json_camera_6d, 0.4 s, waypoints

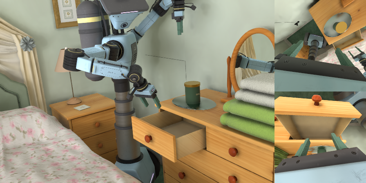R 78 69 1577, 43 73 53, -74 -6 67, 72. L 256 -355 1842, 9 96 27, -22 28 -93, 110. Camera 720, -9 -96 -27
{"right": {"position": [0.078, 0.069, 1.577], "rotation": [-0.525, 0.676, -0.517, -0.737, -0.056, 0.674], "gripper": 0.072}, "left": {"position": [0.256, -0.355, 1.842], "rotation": [0.971, -0.024, -0.237, -0.221, 0.284, -0.933], "gripper": 0.110}}

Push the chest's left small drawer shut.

{"right": {"position": [0.029, 0.140, 1.552], "rotation": [-0.622, 0.729, -0.287, -0.569, -0.169, 0.805], "gripper": 0.072}, "left": {"position": [0.257, -0.355, 1.842], "rotation": [0.971, -0.023, -0.237, -0.221, 0.284, -0.933], "gripper": 0.110}}
